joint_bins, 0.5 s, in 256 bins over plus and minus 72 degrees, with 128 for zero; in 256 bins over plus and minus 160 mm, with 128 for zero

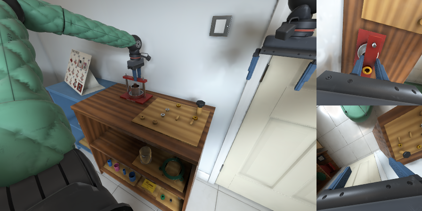R joints 114 24 -86 104 -65 98 -97, 639 62 1110, 0 0 -100, 0 100 0, 110. L joints -7 122 -8 98 120 -72 107, 632 715 952, 0 0 -100, -97 -23 0, 32. Torso joints 480. Camera 126 65 1260, 62 57 -54, 68 -74 0

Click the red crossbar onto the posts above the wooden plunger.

128 128 128 127 128 128 128 255 126 127 128 128 127 129 128 51 128
